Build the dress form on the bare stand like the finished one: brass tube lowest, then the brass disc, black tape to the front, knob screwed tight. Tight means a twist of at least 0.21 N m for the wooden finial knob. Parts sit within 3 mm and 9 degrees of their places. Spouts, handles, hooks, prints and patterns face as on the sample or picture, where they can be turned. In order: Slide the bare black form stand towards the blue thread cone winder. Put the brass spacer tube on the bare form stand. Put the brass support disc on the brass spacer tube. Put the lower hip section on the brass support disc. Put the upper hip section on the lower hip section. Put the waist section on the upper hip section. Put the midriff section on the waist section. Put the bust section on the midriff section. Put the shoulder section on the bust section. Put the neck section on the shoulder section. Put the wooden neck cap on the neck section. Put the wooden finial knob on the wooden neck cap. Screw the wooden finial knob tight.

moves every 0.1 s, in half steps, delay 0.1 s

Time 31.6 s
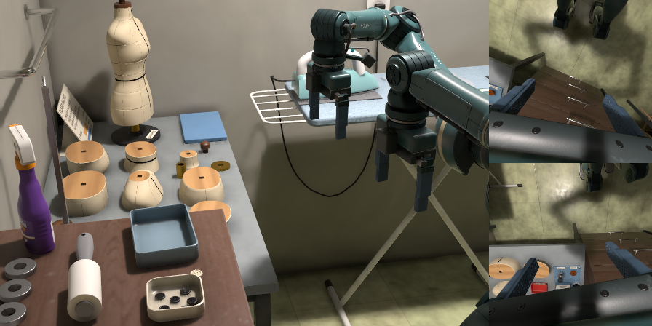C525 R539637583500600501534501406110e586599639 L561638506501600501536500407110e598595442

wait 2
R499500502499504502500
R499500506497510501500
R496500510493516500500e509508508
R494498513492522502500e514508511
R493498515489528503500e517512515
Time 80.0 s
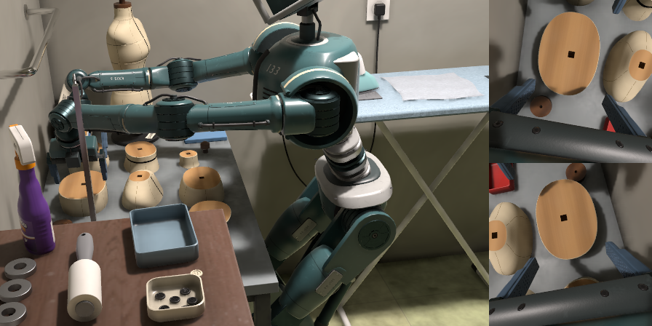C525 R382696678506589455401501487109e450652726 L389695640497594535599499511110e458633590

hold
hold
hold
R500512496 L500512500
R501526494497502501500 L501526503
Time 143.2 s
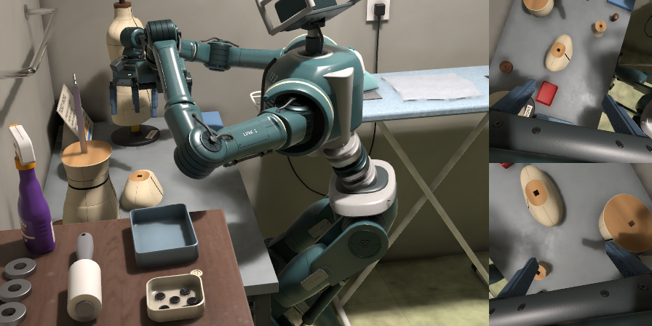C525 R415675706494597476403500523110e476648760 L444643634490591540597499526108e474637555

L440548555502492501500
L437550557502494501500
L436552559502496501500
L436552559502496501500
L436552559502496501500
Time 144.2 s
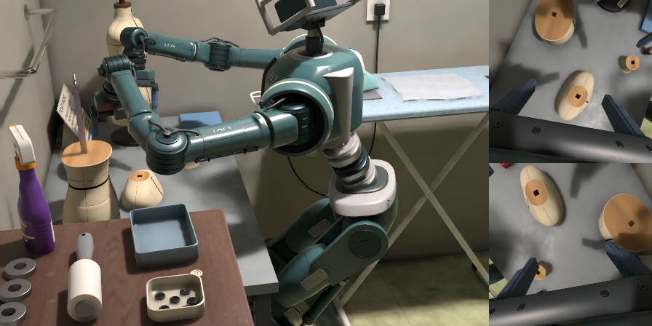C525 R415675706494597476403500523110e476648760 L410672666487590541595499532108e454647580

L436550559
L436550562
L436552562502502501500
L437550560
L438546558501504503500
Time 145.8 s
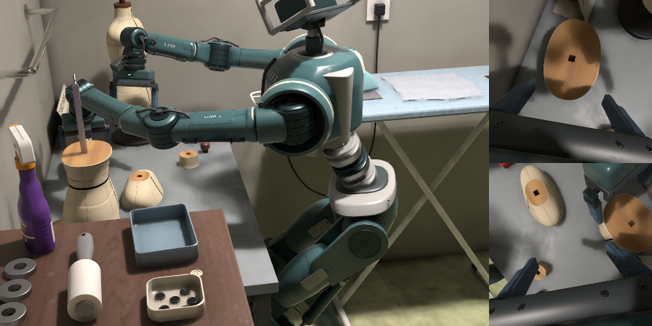C525 R415675706494597476403500523110e476648760 L382696693488590541596499529108e447652624

L498544508
L496546510
L498536508501500503500
L499528506
L498524503
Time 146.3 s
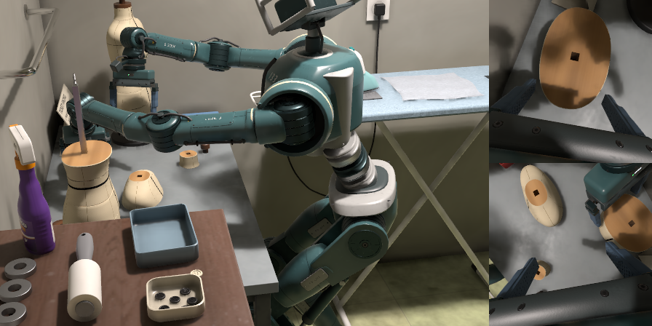C525 R415675706494597476403500523110e476648760 L381707695488590541596500529108e448656628

L500516504
hold
hold
L500500500500500500495
hold
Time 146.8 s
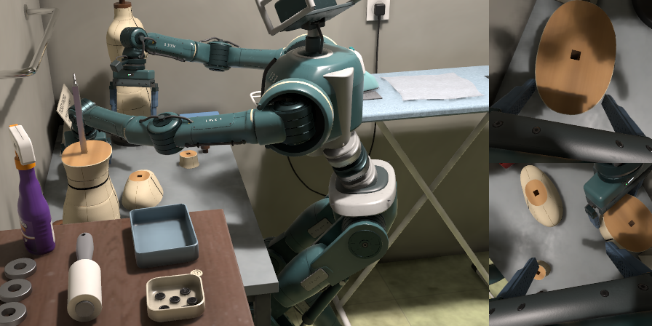C525 R415675706494597476403500523110e476648760 L381710695487590541596500529108e449657629

hold
L500500500500500500495
hold
L500500500500498500495
hold
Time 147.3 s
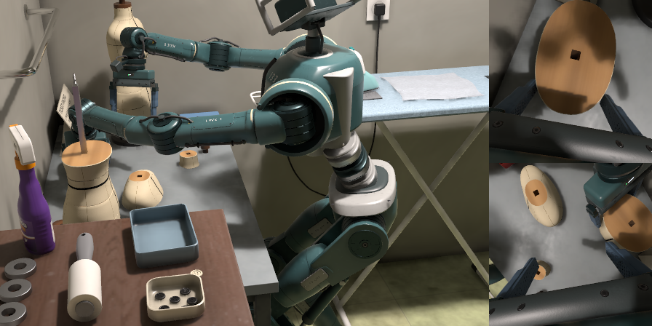C525 R415675706494597476403500523110e476648760 L381710695487590541596500529102e449657629

L498500499500500500505
hold
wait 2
L499500502499500502505
L499500497499502502500
L504500490500506500500
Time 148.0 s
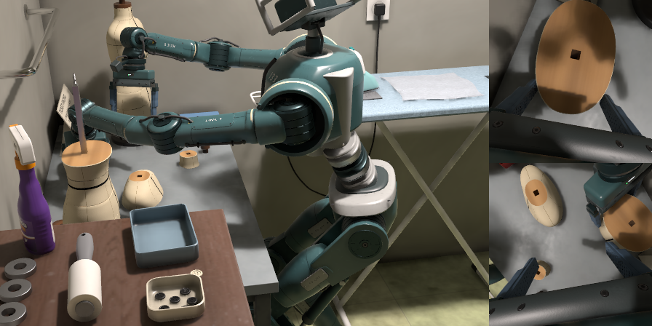C525 R415675706494597476403500523110e476648760 L381710695488590541596500529101e449657630

L506500483500510500500
L508500479500514500505
L510498476500516500505
L509498475500516500500
L509498475499516502505
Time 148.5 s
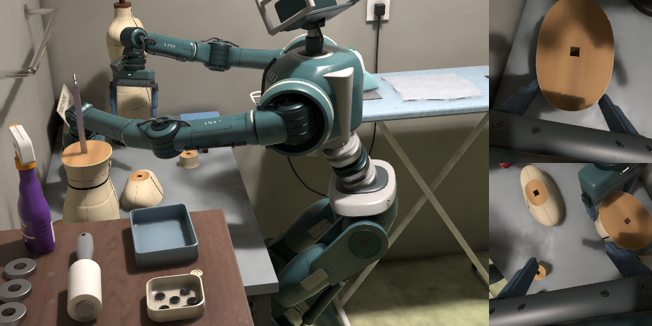C525 R415675706494597476403500523110e476648760 L382710691492590543598499519096e448658624

L510500476499516502500
L510500476500516500500
L508500479501514498500
L506500487
L502500497500502500500
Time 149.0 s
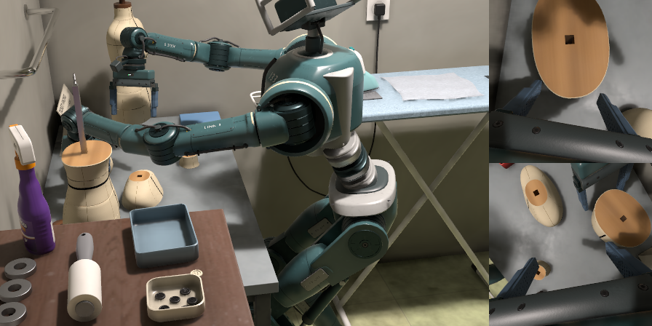C525 R415675706494597476403500523110e476648760 L385710684498590543600500505091e448659618

hold
hold
R498506511500498500500 L502488497
R495512523503494499500 L505472496500496500500
R491520541504488500500 L513448501502490501500
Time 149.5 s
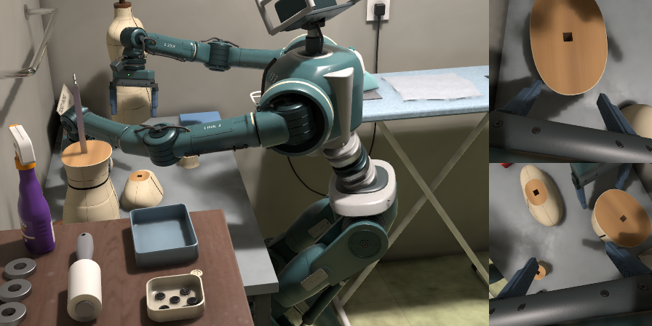C525 R415675707494597476402500522110e476648760 L385709683499590543600500504091e448659617

R488526554506484499500 L524430507503484499500
R491522546504488498500 L530418516503478499500
R494514529503492499500 L535416524503476499519
R496508514502496501500 L536414525503476499500
L537416528504474500500
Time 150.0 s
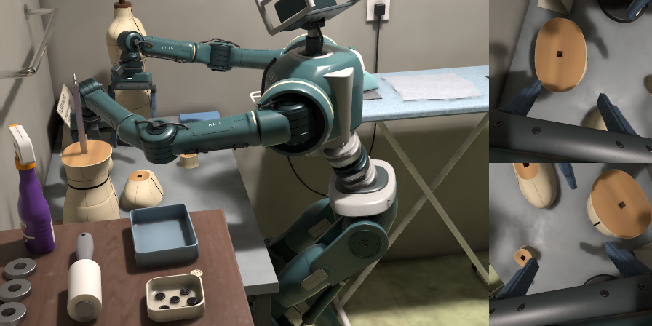C525 R413680718498598479401500511110e478649763 L392690687491589544598500520094e447653608

R500500500 L535422526503474502500
L532430524502478501500
L523448519503484499500
L515470514503490499500
L506486506
